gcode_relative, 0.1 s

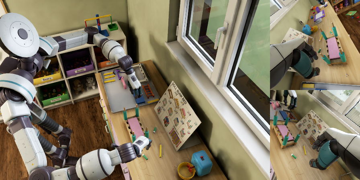R 777 -334 275, 8 13 -99, 56 81 16, 40, tips 22 28 153, 33 88 154, 9 88 154. L 696 166 225, 0 2 -100, -68 74 2, 30, tips 22 -34 152, 34 -85 154, 9 -84 154. Base. Camera 843 -1106 1564, -8 70 -71, 100 6 -5

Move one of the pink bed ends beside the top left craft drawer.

T1 G91 G1 X0.0 Y0.0 Z0.0 A0.0 B0.0 C0.0 S40.0
T2 G91 G1 X-4.9 Y21.4 Z-5.3 A0.4 B0.3 C-6.4 S30.5
T2 M100 (thumb) -1.0 7.6 1.7
T2 M100 (index) 0.1 -3.8 0.6
T2 M100 (middle) 0.0 -4.1 1.8
